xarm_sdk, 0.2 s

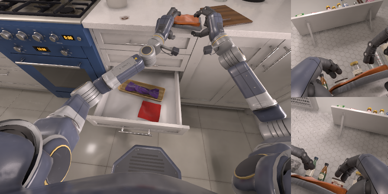R 693 -174 452, 78 50 -37, 43 0 90, 53, tips 15 10 125, 24 78 125, 7 78 125, -10 40 66, -22 39 60. L 699 -82 435, 78 -50 -37, -42 0 -91, 79, tips 15 0 124, 24 -94 126, 7 -94 125, -10 -41 66, -22 -39 59. Base. Head 6 57. Camera 103 6 703, 54 5 -84, 10 -100 0
right.set_servo_cartesian([693.2, -174.0, 451.6, 112.3, -12.4, 117.8])
right.set_gripper_position(468)
right.move_thumb(15.1, 10.2, 124.6)
right.move_index(23.6, 78.2, 125.3)
right.move_middle(6.6, 78.0, 125.2)
right.move_ring(-10.1, 40.1, 66.0)
right.move_little(-21.5, 39.3, 59.5)
left.set_servo_cartesian([698.9, -82.4, 434.8, -112.1, -12.1, -117.7])
left.set_gripper_position(703)
left.move_thumb(14.5, 0.4, 124.4)
left.move_index(24.0, -94.1, 125.5)
left.move_middle(6.6, -93.9, 125.5)
left.move_ring(-9.8, -40.6, 65.9)
left.move_little(-21.5, -38.7, 59.4)
base.move(0.0, 0.0, 0.0)
head.move(5.6, 57.3)

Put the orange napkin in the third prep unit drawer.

right.set_servo_cartesian([692.2, -174.1, 452.4, 113.2, -12.7, 117.6])
right.set_gripper_position(434)
right.move_thumb(15.2, 9.7, 124.6)
right.move_index(23.6, 73.1, 125.3)
right.move_middle(6.6, 73.3, 125.1)
right.move_ring(-10.2, 39.6, 66.1)
right.move_little(-20.9, 39.3, 58.9)
left.set_servo_cartesian([699.2, -82.4, 434.5, -112.1, -12.1, -117.7])
left.set_gripper_position(704)
left.move_thumb(14.6, 0.1, 124.4)
left.move_index(23.9, -93.5, 125.5)
left.move_middle(6.5, -93.4, 125.5)
left.move_ring(-9.8, -40.6, 66.1)
left.move_little(-21.0, -38.9, 59.1)
base.move(0.0, 0.1, 0.0)
